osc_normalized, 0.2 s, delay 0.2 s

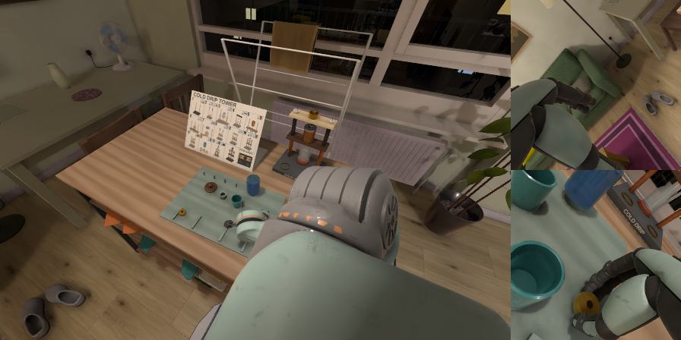R 177 -410 23, 0 0 -100, 0 -100 0, 22, tips 13 22 104, 20 56 105, 5 56 105. L 461 319 527, 0 0 -100, -100 0 0, 81, tips 13 10 103, 18 -89 104, 3 -90 105. Base. Head -63 46. Camera 30 -71 699, 31 -62 -72, -89 -46 0

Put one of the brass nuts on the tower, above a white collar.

[0.015, -0.137, 0.185, -0.001, 0.000, 0.075, 0.82, 0.000, 0.000, 0.000, 0.000, 0.000, 0.000, 0.000, 0.000, 0.000, 0.000, 0.000, 0.000, 0.000, 0.000, 0.000, -1.00, 0.000, 0.000, 0.000, 0.000, 0.000, 0.000, 0.000, 0.000, 0.000, 0.000, 0.000, 0.000, 0.000, 0.000]
